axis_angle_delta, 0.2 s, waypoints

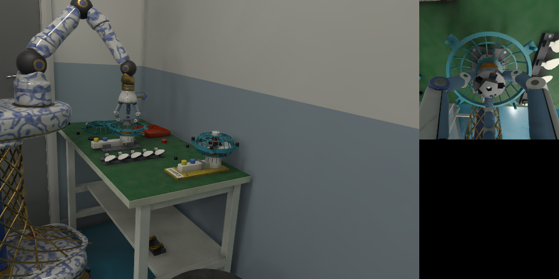R 407 -191 132, 0 0 -100, -71 -70 0, 54, tips 0 -35 146, 30 18 146, -31 18 146. Base. Camera -667 -1376 509, 81 53 -27, 57 -82 9

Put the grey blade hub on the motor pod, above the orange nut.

position: 0.0 0.0 -0.5; gripper: 4.0; thumb: 0.0 0.8 -0.2; index: -1.0 -0.6 -0.3; middle: 1.1 -0.6 -0.3
base: 0.0 0.0 0.0
